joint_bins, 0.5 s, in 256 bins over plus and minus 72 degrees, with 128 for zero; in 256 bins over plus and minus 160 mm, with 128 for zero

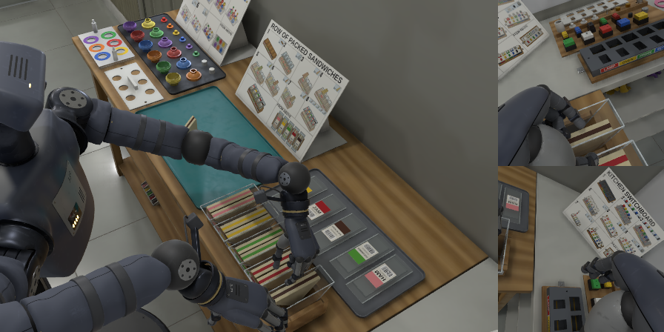R joints -15 131 24 121 96 -48 55, 493 -276 302, 0 0 -100, 100 0 0, 96, tips 15 -12 123, 21 106 124, 4 106 125, -13 107 122, -28 104 102. L joints 63 8 -50 66 79 -76 -9, 579 -69 132, -34 -19 -92, -51 86 0, 20, tips 15 -23 124, 15 -72 125, 6 -43 74, -10 -40 66, -21 -39 60. Torso joints 701. Base. Camera 492 -704 1111, 1 71 -71, 100 -1 0

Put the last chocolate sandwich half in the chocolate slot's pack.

128 128 128 128 128 128 128 255 128 128 128 128 128 128 128 128 128 128 128 128 128 128 128 114 162 132 179 123 124 137 53 128 128 128 128 128 128 128 128 128 128 128 128 128 128 128 128 128 128 128
